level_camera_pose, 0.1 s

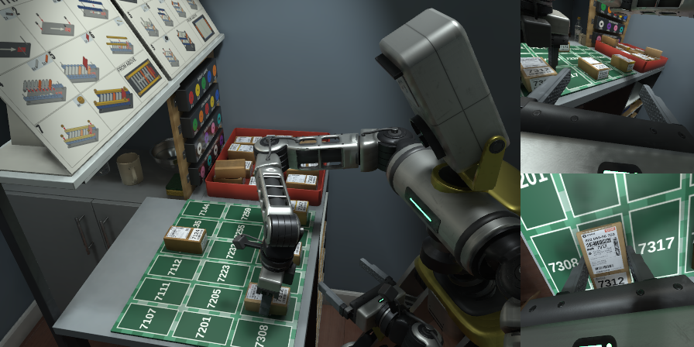R -19 753 646, -17 98 4, 21 0 98, 56. L 153 705 659, -54 1 84, 84 0 54, 110. Base. Camera 783, -3 54 84, 100 5 0
R495688411483598504521500598056 L538676415446501584584500554110 B500500500

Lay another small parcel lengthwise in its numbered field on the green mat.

R495689411483598504521500598050
